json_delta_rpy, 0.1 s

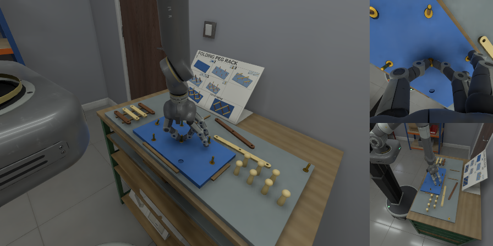R 517 7 61, 16 0 -99, 52 -85 8, 4, tips 0 -15 175, 30 95 176, 0 12 178, -30 95 176. Base. Camera 67 -306 493, 69 46 -56, 59 -80 6

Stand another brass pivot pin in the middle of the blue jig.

{"arm": {"position": {"x": 0.1, "y": 0.2, "z": -0.7}, "grip": 0.04, "thumb": {"thumb_x": 0.0, "thumb_y": -1.3, "thumb_z": 0.1}, "middle": {"middle_x": 0.0, "middle_y": 1.3, "middle_z": 0.1}}}
